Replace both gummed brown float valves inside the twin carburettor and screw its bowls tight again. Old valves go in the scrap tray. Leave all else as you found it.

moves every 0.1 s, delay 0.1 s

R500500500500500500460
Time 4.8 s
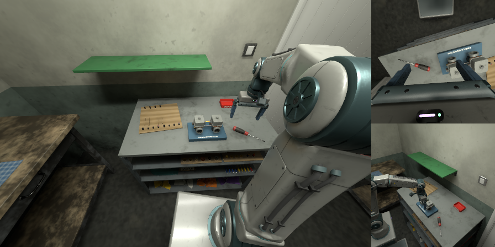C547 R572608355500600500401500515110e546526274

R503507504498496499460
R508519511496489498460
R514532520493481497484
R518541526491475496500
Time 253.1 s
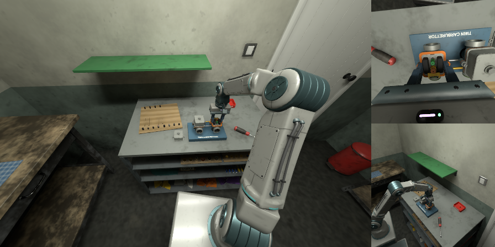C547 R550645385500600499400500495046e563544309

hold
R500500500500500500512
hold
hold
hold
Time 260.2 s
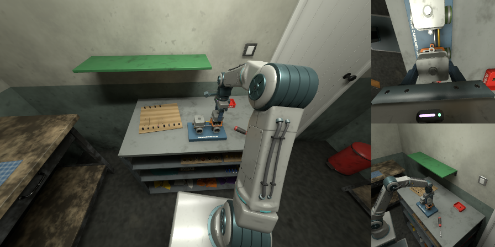C547 R550634386500600499496501600065e550539306

hold
R499505500
R500511500
R501516500
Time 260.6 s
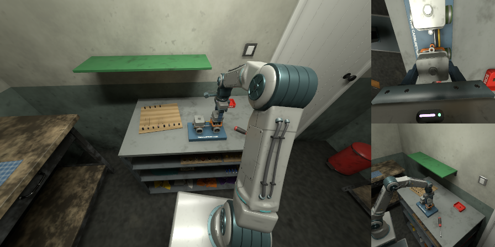C547 R550636386500600500496500600065e550540306

R500517500
R500515500
R500511500
R500509499e505503504
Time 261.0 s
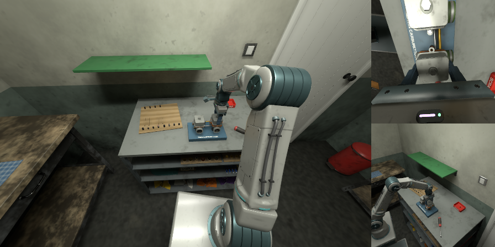C547 R550642386500600500496500600065e551541308

R500508499e505503503
R500505500500501501500e502502502
R500504500
hold
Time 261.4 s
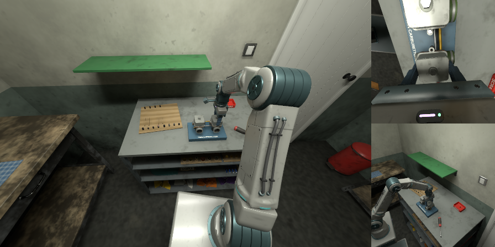C547 R550644386500600499496501600065e552542310

hold
R500502500
R500500500500500500515
hold
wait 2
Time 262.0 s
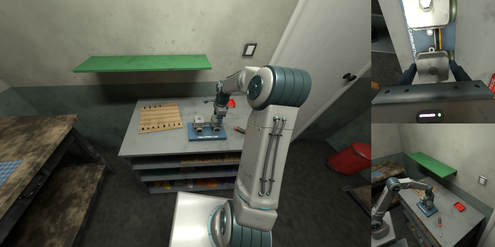C547 R550644386500600499496501600080e552542309

R500497500
R500488500
R500478500
R500478500
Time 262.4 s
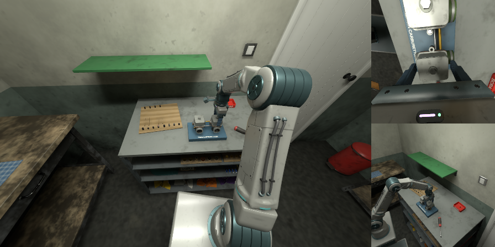C547 R550642386500600499496501600080e552541308

R499482500
R493483501
R484482502500500500460
R466490506500500500460
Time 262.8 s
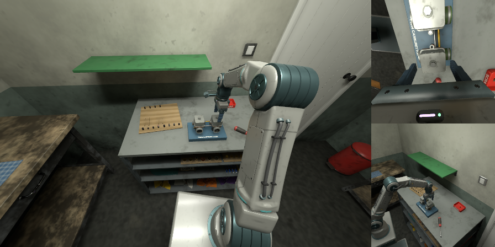C547 R549633386500600499496501600080e550539306

R450500509500500500460
R442507510500500500478
R441508509
R442507510
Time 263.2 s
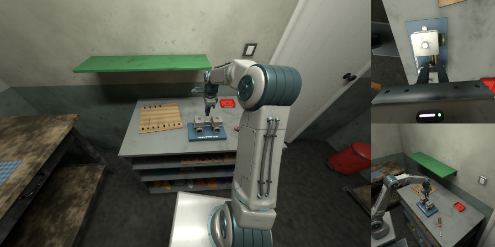C547 R531632389500600499496501600018e544541309

R441507510
R441507510e477516518
R441507510
R442508510
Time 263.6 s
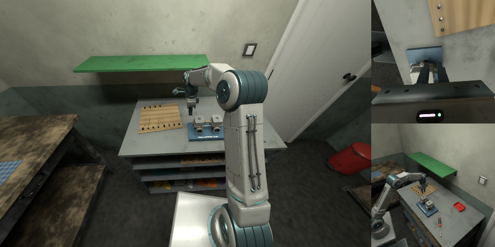C547 R502635394500600499496501600018e531549318

R441509509
R444516509
R451526508
R466540506
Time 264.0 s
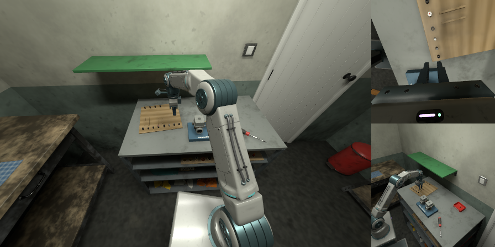C547 R481640398500600499496501600018e520557324

R480548503
R493544501
R499533500
R501517500
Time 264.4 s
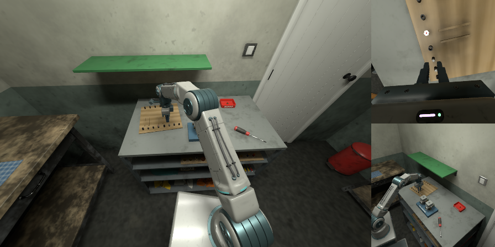C547 R470658400500600499496501600018e513567329

R500505500
R500500500
hold
R501501500
R501503500e503502503
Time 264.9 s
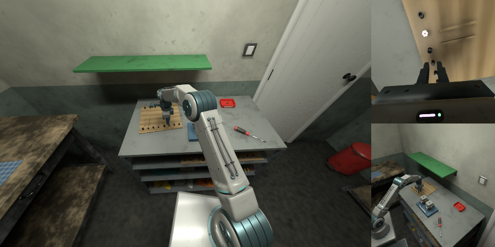C547 R470662400500600500496500600018e512569330

R500506500
R500508500
R500509500
R500506500
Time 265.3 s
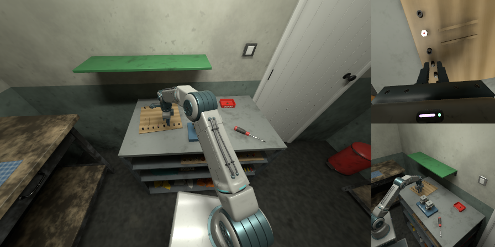C547 R470665400500600500496500600018e513570331

hold
hold
R500499500500500500482
hold
